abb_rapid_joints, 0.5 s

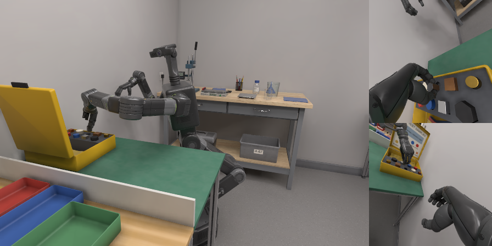R joints 37 54 21 132 88 -97 12, 393 -285 982, 18 21 -96, 83 50 26, 48, tips 15 15 124, 21 78 125, 4 79 125, -13 79 121, -27 81 109. L joints 111 45 -96 97 113 -51 -49, 552 101 906, 29 -3 -96, 0 100 -3, 17, tips 15 -30 124, 23 -62 126, 6 -64 125, -10 -43 56, -22 -42 51. Torso joints 172. Base. Camera 258 1408 1307, -17 -94 -29, -98 18 2
T_ROB_R: MoveAbsJ [36.8,54.1,20.9,132.3,87.6,-96.9,12.2], vmax, fine, tool0;
T_ROB_R: g_MoveTo 48.4;
T_ROB_R: Set_thumb [15.2,15.1,124.4];
T_ROB_R: Set_index [21.0,78.5,125.0];
T_ROB_R: Set_middle [3.9,78.5,125.4];
T_ROB_R: Set_ring [-13.0,78.7,121.5];
T_ROB_R: Set_little [-27.4,80.9,108.8];
T_ROB_L: MoveAbsJ [111.1,44.5,-95.8,96.6,112.9,-51.1,-48.9], vmax, fine, tool0;
T_ROB_L: g_MoveTo 17.4;
T_ROB_L: Set_thumb [14.7,-30.3,124.1];
T_ROB_L: Set_index [23.3,-61.7,125.5];
T_ROB_L: Set_middle [5.8,-63.7,125.1];
T_ROB_L: Set_ring [-10.1,-42.7,55.7];
T_ROB_L: Set_little [-21.9,-41.7,50.7];
Set_torso [172.2];
Set_base [0.0,0.0,0.0];

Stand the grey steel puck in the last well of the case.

T_ROB_R: MoveAbsJ [37.0,54.1,20.9,132.3,87.7,-97.0,12.3], vmax, fine, tool0;
T_ROB_R: g_MoveTo 48.5;
T_ROB_R: Set_thumb [15.2,14.9,124.4];
T_ROB_R: Set_middle [3.9,78.8,125.4];
T_ROB_R: Set_ring [-12.9,78.0,121.4];
T_ROB_R: Set_little [-27.4,80.2,109.6];
T_ROB_L: MoveAbsJ [108.6,40.0,-95.9,92.3,111.6,-49.2,-49.3], vmax, fine, tool0;
T_ROB_L: g_MoveTo 2.5;
T_ROB_L: Set_thumb [15.0,-41.9,120.5];
T_ROB_L: Set_index [22.5,-57.4,124.3];
T_ROB_L: Set_middle [5.7,-56.2,121.8];
T_ROB_L: Set_ring [-10.2,-42.7,55.7];
T_ROB_L: Set_little [-21.4,-41.3,50.9];
Set_base [-0.1,-0.1,0.0];
